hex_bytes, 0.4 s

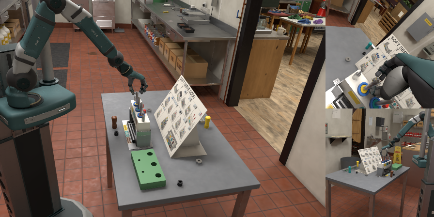R -90 638 1313, 4 100 3, 88 -5 47, 29, tips 15 25 124, 21 68 125, 4 69 125. Base. Camera 1714, 4 49 87, 100 -7 0

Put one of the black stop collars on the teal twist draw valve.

5358C06AF8087F694D9588007B280080084C8007FF843800800800800
